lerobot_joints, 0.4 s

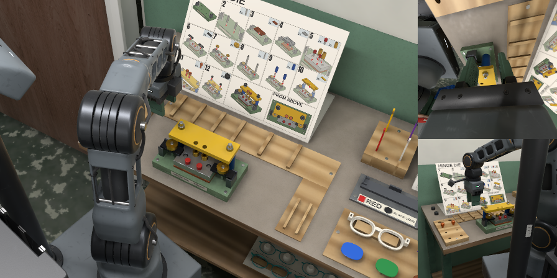R joints -33 2 114 0 65 110, 366 195 135, 0 -1 -100, 98 22 0, 41. Torso joints 360. Base. Camera -248 -487 1152, 47 41 -78, 67 -74 1
{"j1.pos": -32.7, "j2.pos": 1.6, "j3.pos": 114.1, "j4.pos": -0.3, "j5.pos": 64.7, "j6.pos": 110.2, "grip.pos": 43, "t1.pos": 360.2, "forward.pos": 0.0, "left.pos": 0.0, "turn_left.pos": 0.0}

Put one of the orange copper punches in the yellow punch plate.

{"j1.pos": -42.7, "j2.pos": 12.3, "j3.pos": 108.0, "j4.pos": 0.1, "j5.pos": 59.7, "j6.pos": 120.0, "grip.pos": 33, "t1.pos": 360.2, "forward.pos": -0.1, "left.pos": 0.0, "turn_left.pos": 0.0}
